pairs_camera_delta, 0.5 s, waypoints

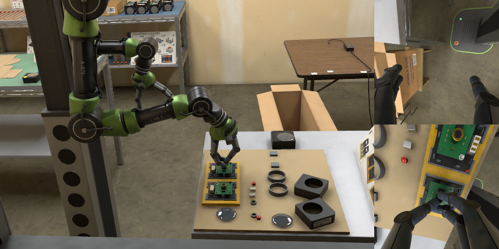R 124 119 1458, 8 90 43, -96 18 -19, 0, tips 0 -4 142, 12 10 146, -12 -3 142. L -125 -80 1803, 40 84 38, -91 31 27, 126, tips 0 75 145, 12 -74 147, -12 -74 147. Base. Camera 1762, -6 -89 -45

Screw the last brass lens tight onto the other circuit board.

R: rotation rx=+0.2 ry=+0.2 rz=+0.0 grip=+21 thumb thumb_x=+0 thumb_y=-15 thumb_z=+3 index index_x=+0 index_y=+10 index_z=+1 middle middle_x=+0 middle_y=+21 middle_z=+5 | L: position x=+0 y=+0 z=+1 rotation rx=+0.3 ry=-0.2 rz=+0.4 | base forward=+0 left=+0 turn_left=+0.0
